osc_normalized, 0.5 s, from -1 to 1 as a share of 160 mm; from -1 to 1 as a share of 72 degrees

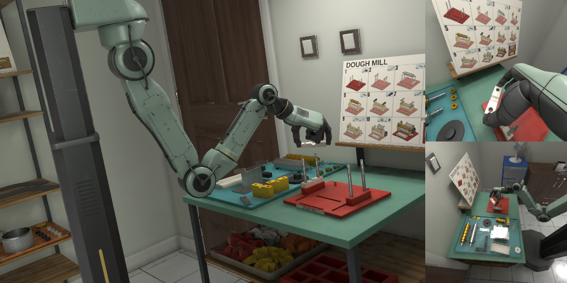R 647 24 936, 27 36 -89, 79 -61 0, 53, tips 20 7 149, 19 104 150, 8 54 76, -14 51 68. Base. Camera -165 -1314 1300, 31 93 -20, 92 -35 -16

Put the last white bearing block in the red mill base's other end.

[0.025, -0.653, 0.157, 0.001, 0.000, 0.308, 0.35, -0.006, 0.001, 0.000, 0.000, 0.000, 0.000, 0.000, 0.000, 0.000, 0.000, 0.000, 0.000, 0.000, 0.000, 0.000]
